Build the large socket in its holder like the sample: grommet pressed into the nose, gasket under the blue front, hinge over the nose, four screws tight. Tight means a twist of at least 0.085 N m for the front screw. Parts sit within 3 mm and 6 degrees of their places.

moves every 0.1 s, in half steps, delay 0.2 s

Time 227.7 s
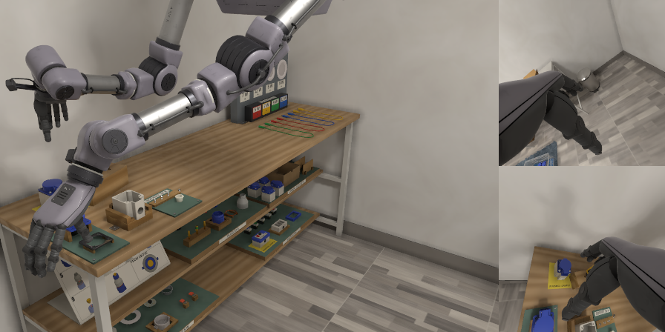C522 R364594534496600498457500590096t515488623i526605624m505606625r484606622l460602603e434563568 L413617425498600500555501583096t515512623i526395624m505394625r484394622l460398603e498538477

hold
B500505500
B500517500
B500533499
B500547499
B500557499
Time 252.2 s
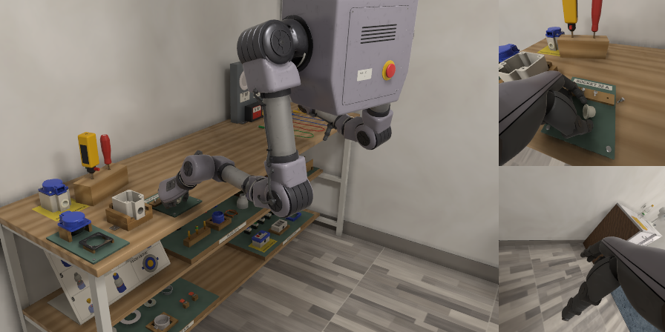C522 R592645673499600505599500514096t515488623i526605624m505606625r484606622l460602603e603614595 L442662567508583555600492498021t515478624i523429625m505456575r489460567l473463560e525617486

L500500498t500495500i500504500
hold
Lt500496500i500504500
Lt500497500i500504500
Lt500501500i500502500
Lt500498499m500500498r500500499l500500499
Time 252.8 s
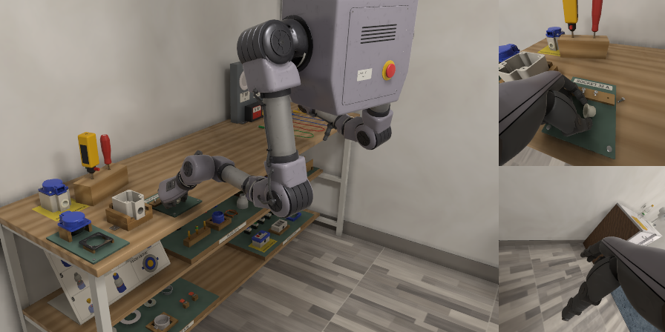C522 R592645673499600505599500514096t515488623i526605624m505606625r484606622l460602603e603614595 L442662567508583555600492498014t515474624i522433626m505456575r489460567l473463560e525617486

Lm500500497r500500497l500500498
L500502500t501496499i500502499
Li500503499m500500498r500500497l500500498
Lm500500498l500499498
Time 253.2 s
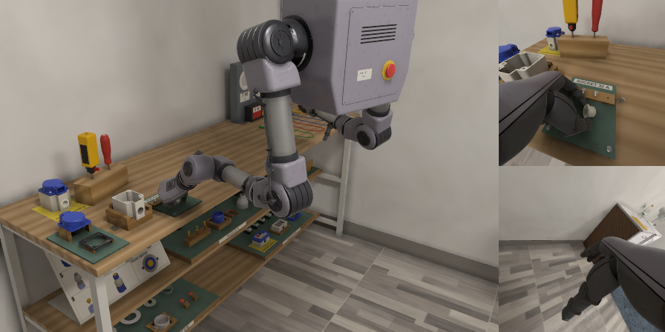C522 R592645673499600505599500514096t515488623i526605624m505606625r484606622l460602603e603614595 L442662567508583555600492498014t515474624i522434626m505456573r489460565l473463559e525617486

Lt500497500
hold
hold
L500476500
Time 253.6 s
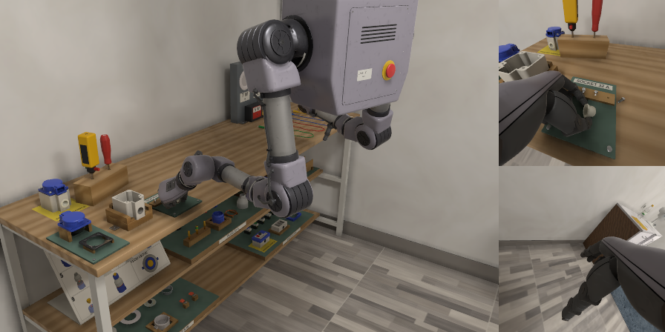C522 R592645673499600505599500514096t515488623i526605624m505606625r484606622l460602603e603614595 L442662567508583555600492498013t515473624i522434625m505456570r489460563l473462556e525617486

L498454494500494500500
L494444469505474492500
L490454441509450485500
L488468419515432481500
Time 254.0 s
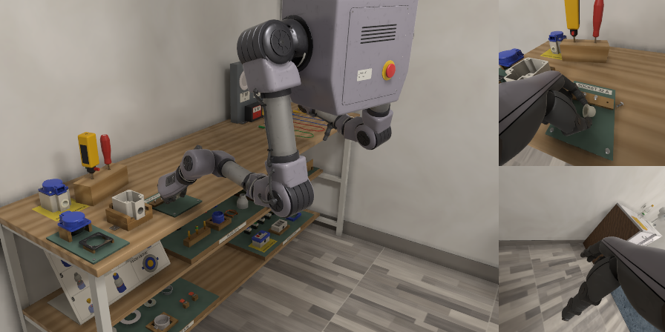C522 R592645673499600505599500514096t515488623i526605624m505606625r484606622l460602603e603614595 L442655565505582556599490505012t515472624i522434625m505456570r489460563l473462556e526617485

L487482413517424483500
L487494409521422488500
L487500413522424496500
L489508409526422502500
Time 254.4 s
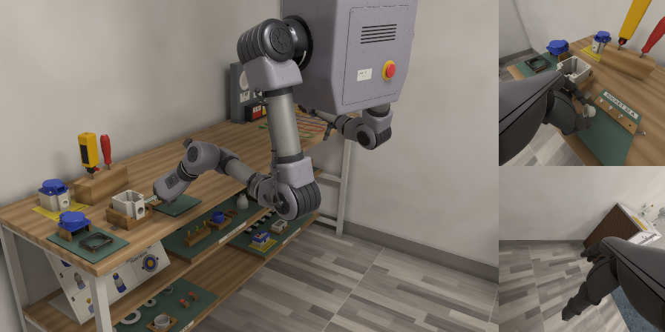C522 R592645673499600505599500514096t515488623i526605624m505606625r484606622l460602603e603614595 L439650548484575564583476550012t515472624i522434625m505456570r489460563l473462556e529614477

L488514417526426506500
L481520434523438508500
L473524458519452509500
L469522488512472507500
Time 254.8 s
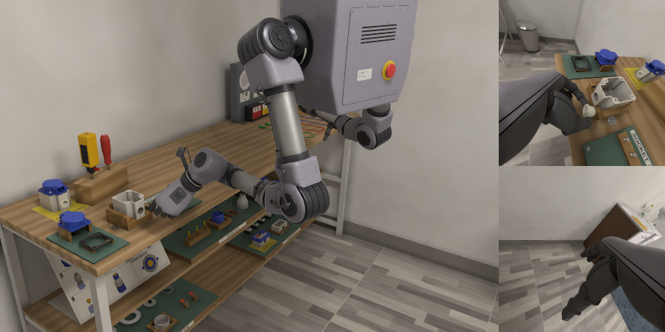C522 R592645673499600505599500514096t515488623i526605624m505606625r484606622l460602603e603614595 L435652531451563559551466579012t515472624i522434625m505456570r489460563l473462556e531611469

L471516508506488502500
L481510511
L492504505500500500500
hold
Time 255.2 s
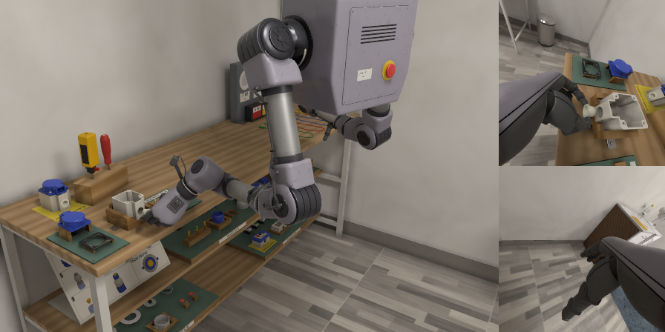C522 R592645673499600505599500514096t515488623i526605624m505606625r484606622l460602603e603614595 L429655530441558556542462583012t515472624i522434625m505456570r489460563l473462556e526613470

hold
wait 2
L498500504
L493498508
L491498509
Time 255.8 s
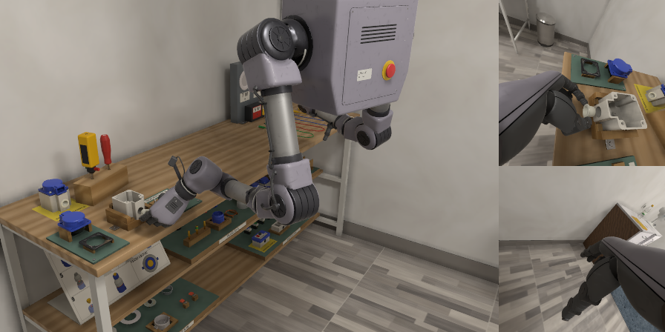C522 R592645673499600505599500514096t515488623i526605624m505606625r484606622l460602603e603614595 L428656531441558556542463583012t515472624i522434625m505456570r489460563l473462556e526613471

L489498507
L489500507
L489500507
L491500507
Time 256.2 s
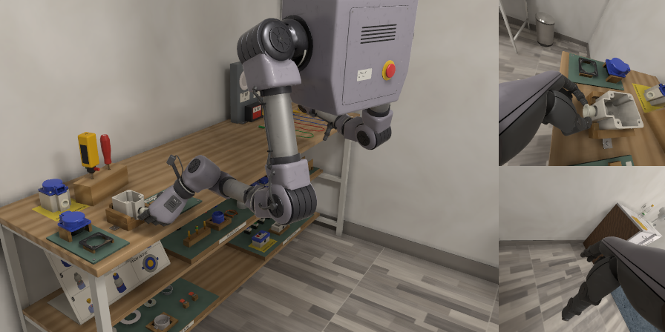C522 R592645673499600505599500514096t515488623i526605624m505606625r484606622l460602603e603614595 L427655532441558556542463583012t515473624i522434625m505456570r489460563l473462556e525614472

L491500507
L490500505
L490500505
L494500504
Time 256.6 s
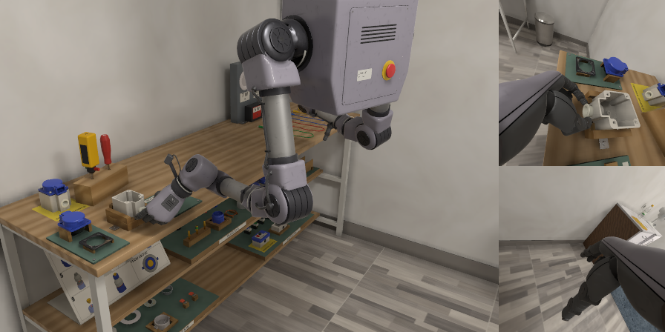C522 R592645673499600505599500514096t515488623i526605624m505606625r484606622l460602603e603614595 L425655534441558556542463583013t515473624i522434625m505456570r489460563l473462556e522615474

hold
hold
hold
Lt501499500i500501500
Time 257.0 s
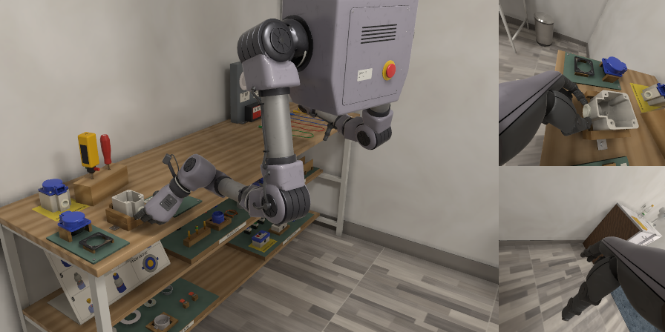C522 R592645673499600505599500514096t515488623i526605624m505606625r484606622l460602603e603614595 L424655534441559556542463583013t514473624i522434625m505456570r489460563l473462556e522615474

Lt501500500i500501500
Lt500501500i500499500
Lt500501500
Lt500501500i500498500
Lt500502500i500498500
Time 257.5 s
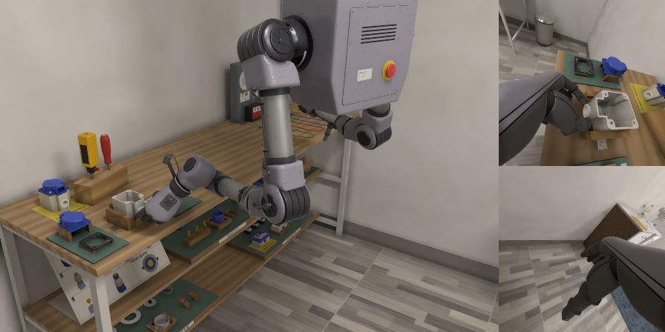C522 R592645673499600505599500514096t515488623i526605624m505606625r484606622l460602603e603614595 L424655534441559556542463583014t514474624i522433625m505456570r489460563l473462556e522615474

Lt500503500i500497500
Lt500503500i500497500
hold
hold
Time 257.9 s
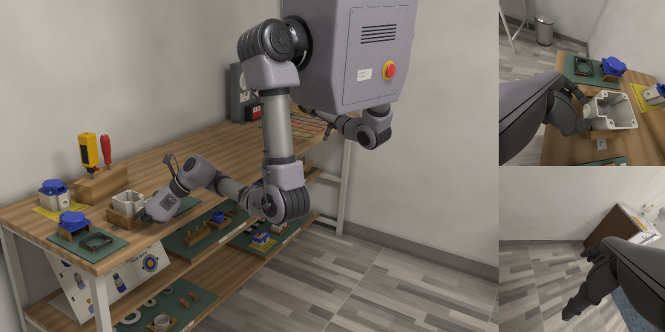C522 R592645673499600505599500514096t515488623i526605624m505606625r484606622l460602603e603614595 L424655534441558556542463583018t514476624i522431625m505456570r489460563l473462556e522615474

L506500496502496498500t501500500
L515500489510490497500i500501500m500500501r500500501l500500501
L519500487514484497500m500500502r500500502l500501502
L517500489516484497500m500500503r500500503
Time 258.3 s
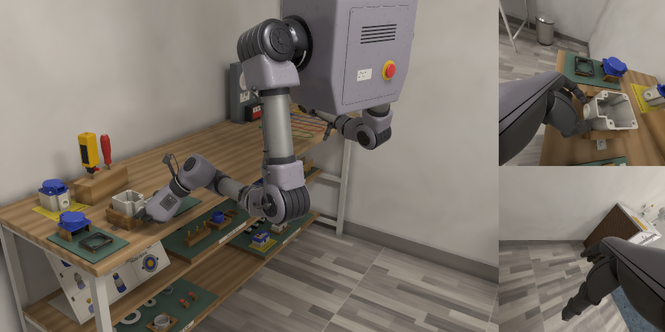C522 R592645673499600505599500514096t515488623i526605624m505606625r484606622l460602603e603614595 L425655534440557556539460583019t515477624i523429625m505456570r489460563l473462556e523615474

L508500495512488497500t500501500l500500502
L502500498506494498500i500499500m500500502l500500501
Ll500500501
hold
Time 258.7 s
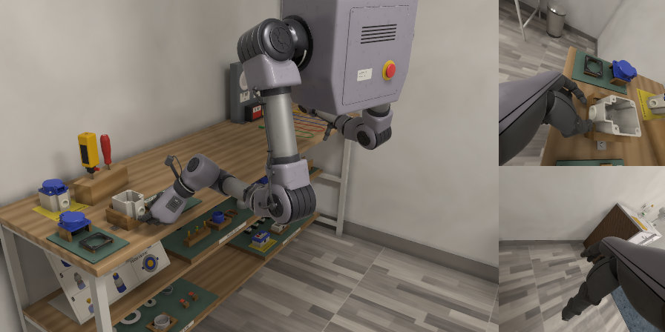C522 R592645673499600505599500514096t515488623i526605624m505606625r484606622l460602603e603614595 L427655532436554555531453582019t515477624i523430625m505456573r489460565l473462559e525614473

hold
Lt501497500i500503500
Lt500495500i499504500
hold
Lt500496500i500504500
Lt500496500i500504500
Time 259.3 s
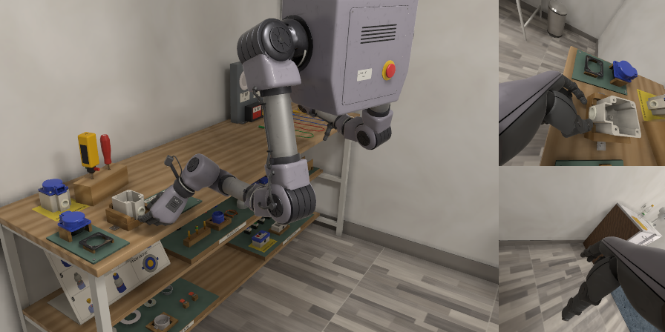C522 R592645673499600505599500514096t515488623i526605624m505606625r484606622l460602603e603614595 L427655532436554555531453582015t515475624i522432625m505457574r489460566l473462559e525614473

Lt500496500i500504500
Lt500496500i500504500
Lt500496500i500504500
Lt500496500i500504500
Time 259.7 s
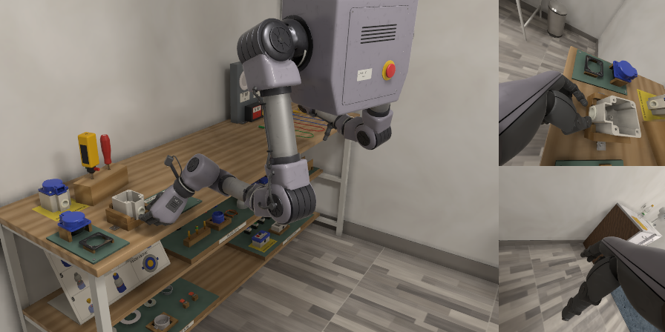C522 R592645673499600505599500514096t515488623i526605624m505606625r484606622l460602603e603614595 L427655532436554555531453582009t515470624i522437625m505457574r489460566l473462559e525614473

Lt500496500i500504500
Lt500496500i500504500
Lt500497499i499504499
Lt502484494i499516493m500500498r500500498l500500498
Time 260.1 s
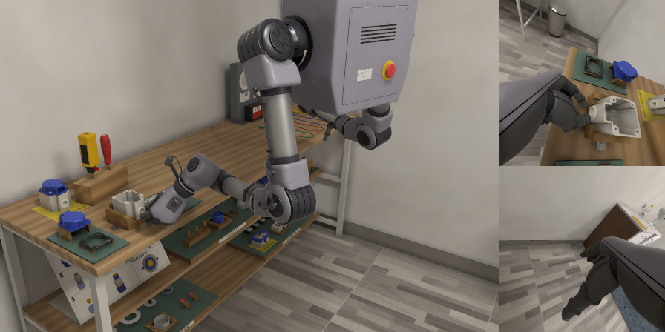C522 R592645673499600505599500514096t515488623i526605624m505606625r484606622l460602603e603614595 L427655532436554555531453582001t515465624i521442625m505457574r489460566l473462559e525614473

Lt500499500i500501500m500500501r500500501l500500501
Lt501490496i499509496m500500499r500500499l500500499
Lt501497499i500502499m500500497r500500497l500500497
Lt500504502i500496502m500500501r500500501l500500501
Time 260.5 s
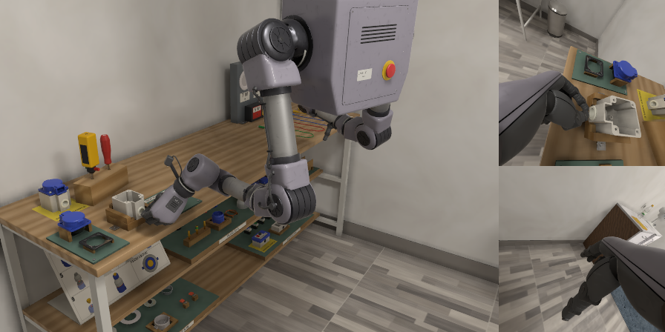C522 R592645673499600505599500514096t515488623i526605624m505606625r484606622l460602603e603614595 L427655532436554555531453582000t515459623i521448624m505457574r489460565l473462559e525614473

Lt500502501i500498501m500500501r500500501l500500501
Lm500500499r500499500l500499500
Lt500502501i500499501m500500501r500500501l500500501
Lt500502501i500498501
L496500504
L492500505
L489500507
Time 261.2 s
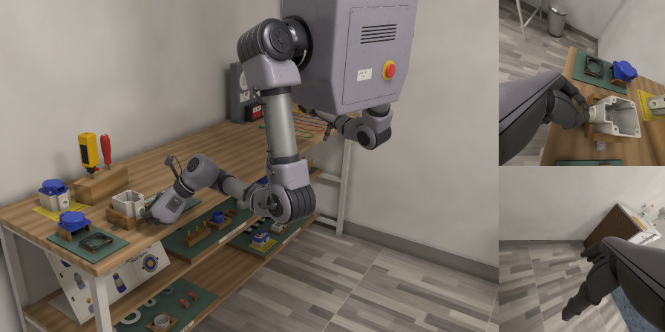C522 R592645673499600505599500514096t515488623i526605624m505606625r484606622l460602603e603614595 L427655532436554555531453582000t515463624i521445625m505457574r489460566l473462560e525614473

L489500507
L489500507
L487500509
L485498511
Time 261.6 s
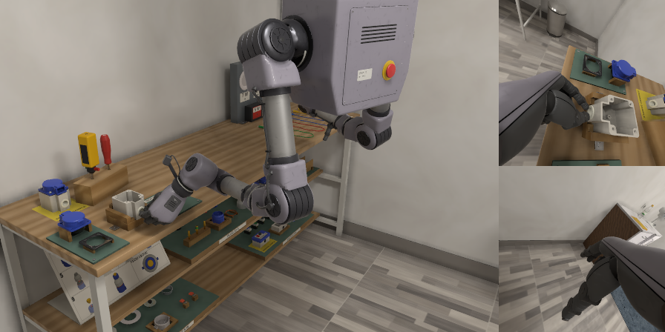C522 R592645672499600505599500514096t515488623i526605624m505606625r484606622l460602603e603614595 L426655533436554555531453582000t514462624i521445625m505457574r489460566l473463560e523615474

L483498513
L479500514t502501501
L477500518t503502501i500499501
L474498522i500498501
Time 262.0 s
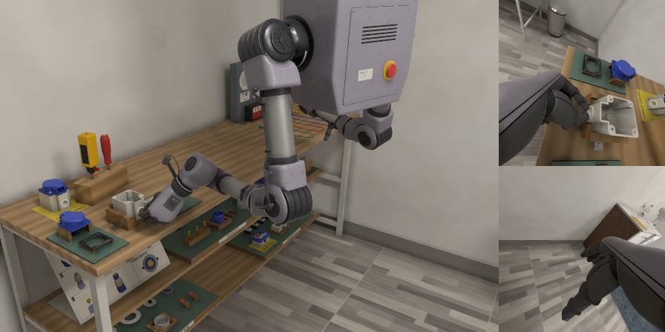C522 R592645672499600505599500514096t515488623i526605624m505606625r484606622l460602603e603614595 L425655533436555555531453583000t513461624i521445625m505457574r489460566l473463560e522615475

L472498524t504503500i500497501
Lt505503501
Li500496502
Lt506503501
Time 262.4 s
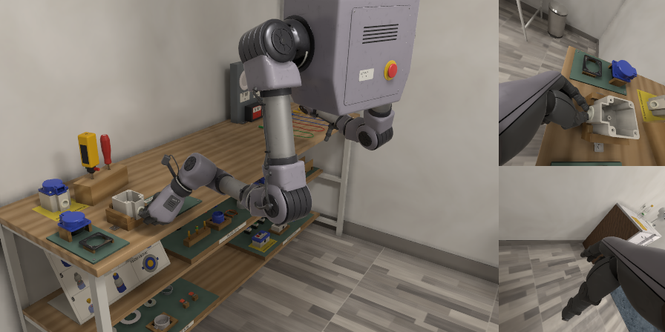C522 R593645672500600505599500514096t515488623i526605624m505606625r484606622l460602603e603614595 L425655533436555554530453583000t513462624i521447625m505457574r489460566l473463560e522615475

Lt506503501i500495502
L476498522t506507501i501490501
L481496517t506512501i501485501
L491494509t507517501i502481500
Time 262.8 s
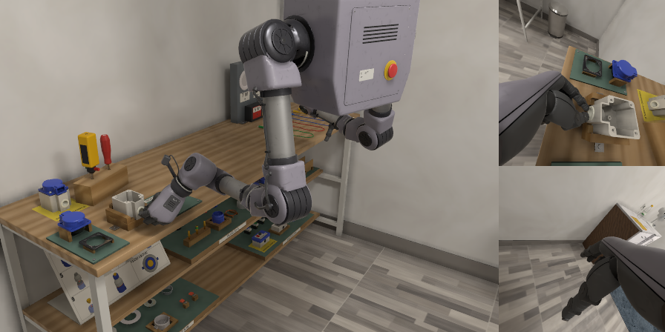C522 R593645672500600505599500514096t515488623i526605624m505606625r484606622l460602603e603614595 L425655533436555554530453583000t514462623i521446625m505457574r489460566l473463560e522615475

L504490498504500502500t507523502i502481500
L515484493t507524502i501495499
L519480491t503516501i500503500
L519484491502500500500t496498500
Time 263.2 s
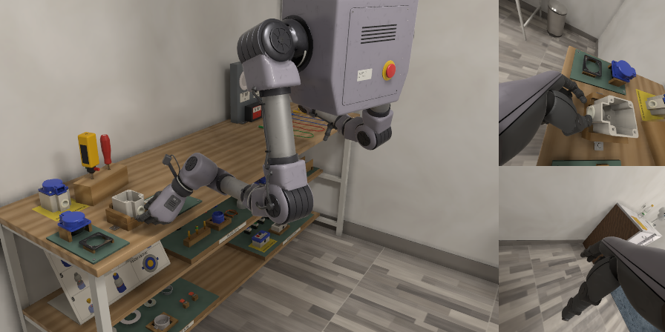C522 R592645673499600505599500514096t515488623i526605624m505606625r484606622l460602603e603614595 L426654533436553555531452582024t520480624i523426625m505457574r489460566l473463560e524614473

L510492495t494492500
hold
hold
Lt499498500
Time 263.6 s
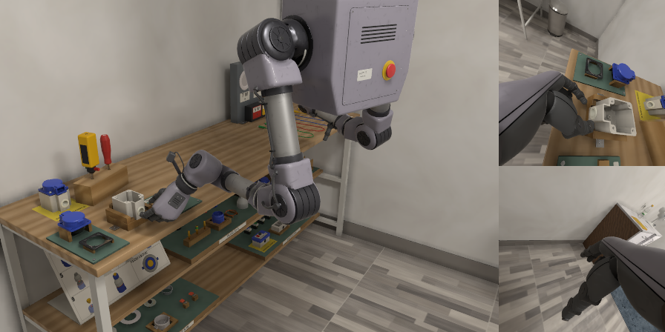C522 R592645673499600505599500514096t515488623i526605624m505606625r484606622l460602603e603614595 L429652531436553556531451582019t516478624i522431625m505457574r489460566l473463560e527614472

Lt500500501i500498501
Lt500508502i501490503
Lt500521502i502477502
Lt500530499i503470499
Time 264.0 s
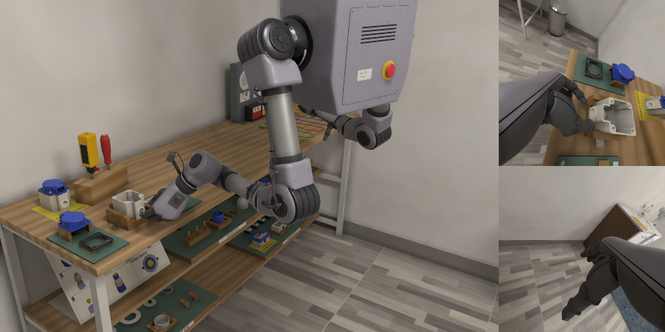C522 R592645673499600505599500514096t515488623i526605624m505606625r484606622l460602603e603614595 L429652531436553556531451582021t515478625i523428627m505457574r489460566l473463560e527614472

Lt500527496i502475496
hold
Lt500508498
hold
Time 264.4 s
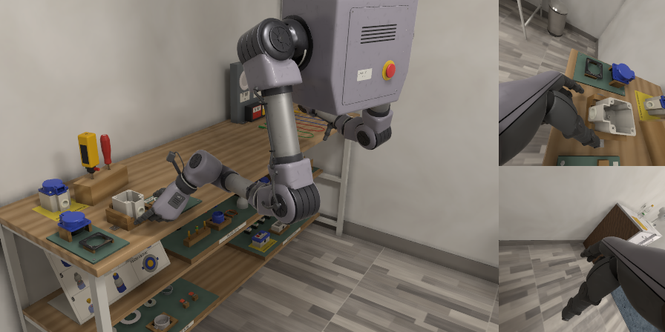C522 R592645673499600505599500514096t515488623i526605624m505606625r484606622l460602603e603614595 L429652531436553556531451582068t515509623i526396625m505457574r489460566l473463560e527614472

hold
hold
hold
L498482506492516497500t500497501i499507501
L495462514483532493500t500494501i499511501
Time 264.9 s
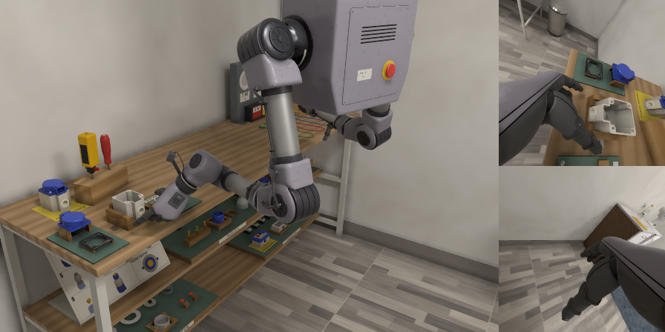C522 R592645673499600505599500514096t515488623i526605624m505606625r484606622l460602603e603614595 L429652531436553556531451582072t515512623i526395624m505457574r489460566l473463560e527614472

L491442519473548490500t500491501i499513501
L488434527469560490500t500489500i499511497
L488438531465570491500t500489499i499511492
L487452533465574491500t500489494i499510488
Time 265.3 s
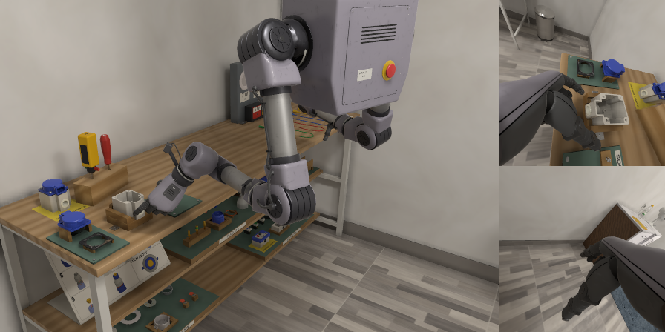C522 R592645673499600505599500514096t515488623i526605624m505606625r484606622l460602603e603614595 L428644534453564562548460578058t515505624i525408626m505457574r489460566l473463560e520614469

L487464533466576495500t500489489i499509487
L487474535470576498500t500490486i499509492
L489482535472578502500t500490489i499509496
L489490535474578504500t500490494i499510499
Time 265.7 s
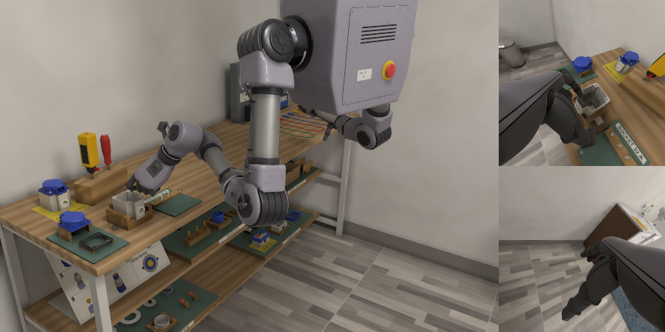C522 R592645673499600505599500514096t515488623i526605624m505606625r484606622l460602603e603614595 L427635541489580559582473551035t515490616i524422611m505457574r489460566l473463560e502612465

L491500535475578508500t500490498i499511500
L491508535479576512500t500490500i499510500
L495518536481576515500t500490500i499505500
L495526536483576517500i499504500
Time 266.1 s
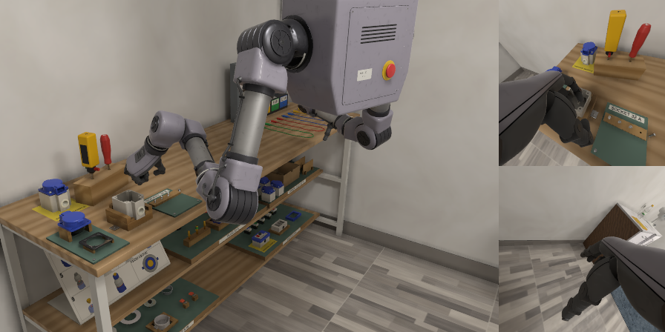C522 R592645673499600505599500514096t515488623i526605624m505606625r484606622l460602603e603614595 L426634548514590542598482505017t515477608i523435610m505457574r489460566l473463560e489610464

L495534536484576521500t500494500i500502500
L497540536488578525500t501502498i500506497m500500499r500500499l500500499
L499552536490576527500t500504500i500501500m500499500r500500501l500500499
L499560534492572527500t500501500i500499500m500499500r500500501l500500499
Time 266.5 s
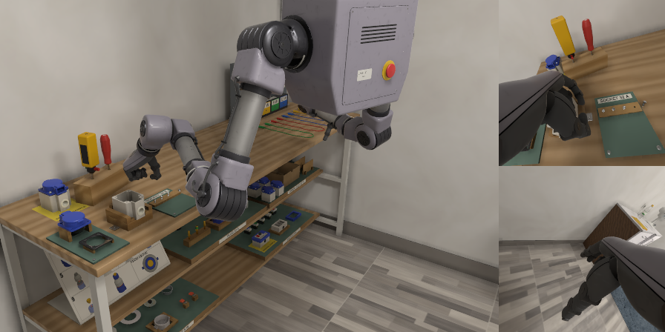C522 R592645673499600505599500514096t515488623i526605624m505606625r484606622l460602603e603614595 L425640555519596521588492454005t515468609i522440610m505457574r489460566l473463560e486611470

L500566530494564528500t500497501m500500501l500500501
L500568524496556526500t501493498i500505498m500501499r500500499l500500499
L501558518496544522500t502486494i499513493m500500497r500500497l500500498
L499542512499530516500t500499500i500499501m500500499r500500499l500500501
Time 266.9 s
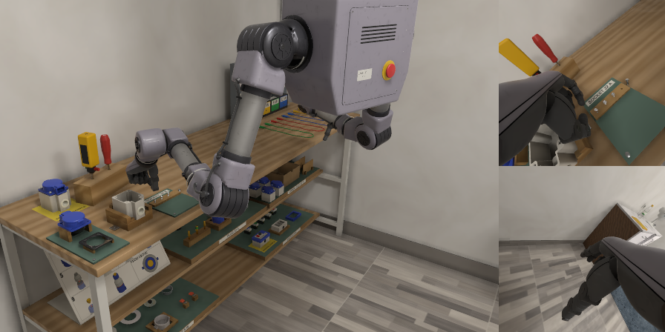C522 R592645673499600505599500514096t515488623i526605624m505606625r484606622l460602603e603614595 L424651560509599509561502421007t515470608i522440609m505456574r489460567l473463559e487613475

L500522506499516508500t499503502m500500501r500500501l500500501
L500508502500506504500
hold
Li500499500
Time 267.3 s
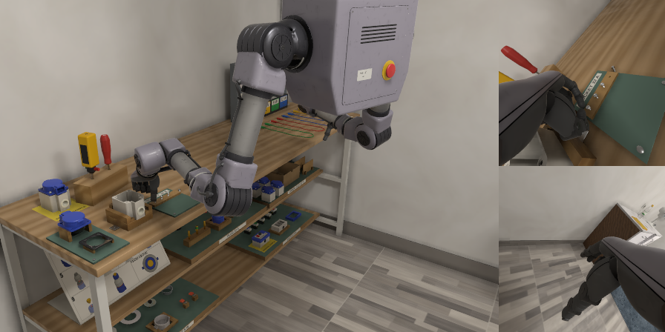C522 R592645673499600505599500514096t515488623i526605624m505606625r484606622l460602603e603614595 L424660563499600506540506408002t516466608i522442609m505456574r489460566l473463559e489614479

hold
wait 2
L501510508
L501518514
L501524516
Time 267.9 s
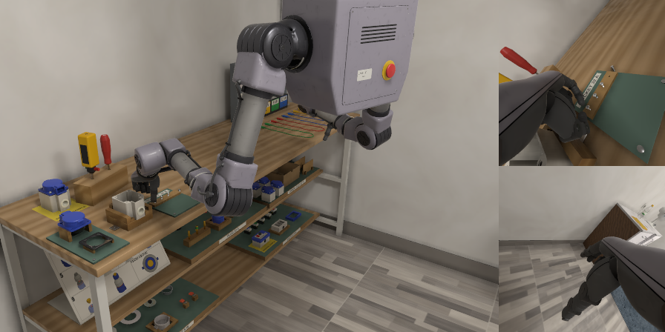C522 R592645673499600505599500514096t515488623i526605624m505606625r484606622l460602603e603614595 L424661563499600506540506408004t515467608i522440610m505457574r489460566l473462559e489615480

L499522508
L500514502
hold
L500500500
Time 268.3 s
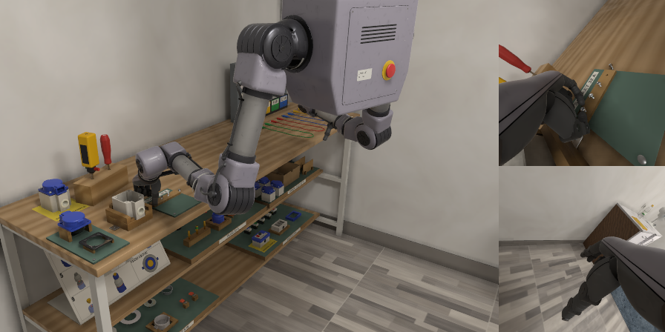C522 R592645673499600505599500514096t515488623i526605624m505606625r484606622l460602603e603614595 L424665566499600506540506408004t515467608i522440610m505457574r489460566l473463559e490616483

hold
Lt500498500i500502500
Lt500495500i500505500
Lt500495500
Lt500496500i500505500
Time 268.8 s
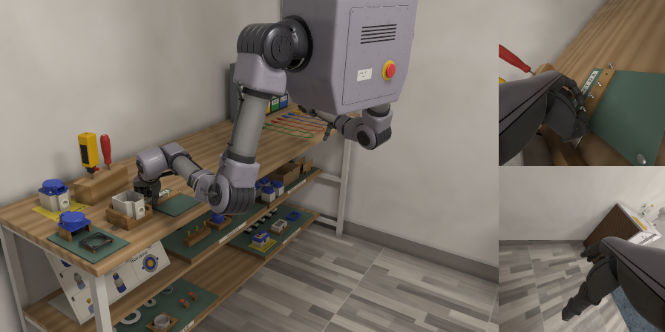C522 R592645673499600505599500514096t515488623i526605624m505606625r484606622l460602603e603614595 L424665566499600506540506408003t515466608i522441610m505457574r489460566l473463559e491616483

Lt500500499i500501499r500500499
Lm500500498r500500498l500500499
Lt501500499m500500497r500500497l500500498
Lt501498499i500502499
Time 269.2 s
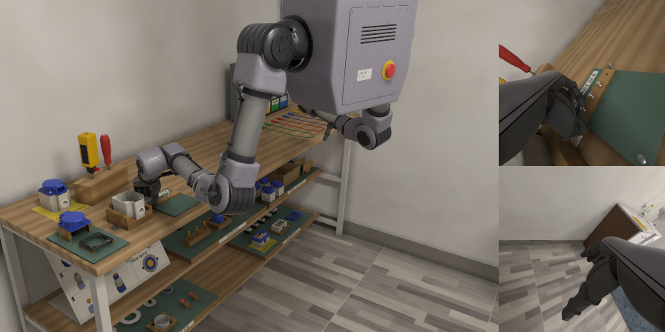C522 R592645673499600505599500514096t515488623i526605624m505606625r484606622l460602603e603614595 L424665566499600506540506408000t515464608i522444610m505457574r489460565l473462559e491616483

Lm500500498
Lr500499499l500499499
hold
L500496500
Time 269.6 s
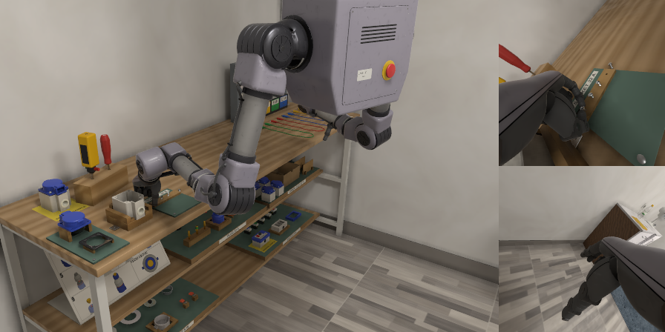C522 R592645673499600505599500514096t515488623i526605624m505606625r484606622l460602603e603614595 L424665565499600506540506408000t516464608i522444609m505456571r489460563l473462557e491616483

L500476498500498498500
L496452494500496498500
L481428481496484494500
L467414463495470488500
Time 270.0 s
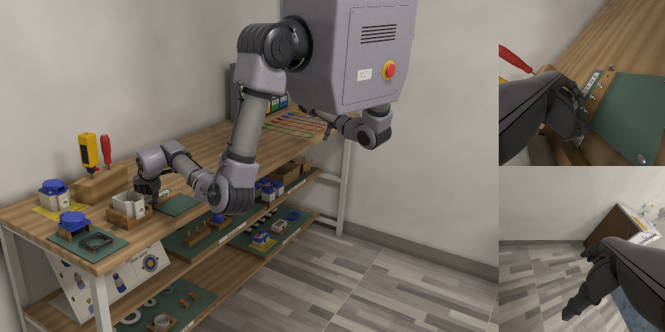C522 R592645673499600505599500514096t515488623i526605624m505606625r484606622l460602603e603614595 L424660565500600507541506409000t516464608i522444609m505456571r489459563l473462557e489615482

L456412448493458485500
L449416436493450483500
L445428430493444485500
L440436425495440488500
